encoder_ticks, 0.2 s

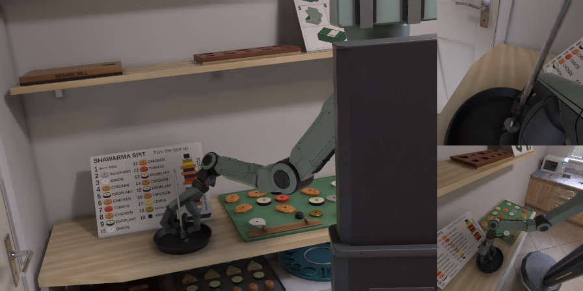R joints -50 34 58 39 -78 -40, 359 573 909, -36 -3 -93, -6 100 -1, 21, tips 22 28 128, 23 84 130, 8 53 90, -13 49 80. Torso joints 748. Base. Camera -1034 226 1617, 95 13 -28, 11 -99 -9
1482,2431,2705,2497,1165,1587,21,22,28,128,23,84,130,8,53,90,-13,49,80,748,0,0,2048

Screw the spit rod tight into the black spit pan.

1484,2452,2645,2513,1171,1526,21,23,28,129,23,84,130,8,53,90,-13,49,80,748,0,0,2048
